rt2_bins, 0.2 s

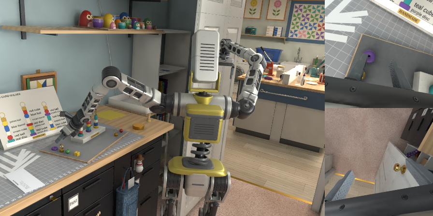R 471 -172 394, 0 0 -100, 0 100 0, 110. L 45 734 67, 17 65 -74, 97 -25 0, 47. Base. Camera -1425 215 719, 96 -1 -29, 1 -100 7

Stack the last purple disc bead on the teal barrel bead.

0 128 128 128 128 128 128 0 117 144 126 128 128 129 146 128 128 128
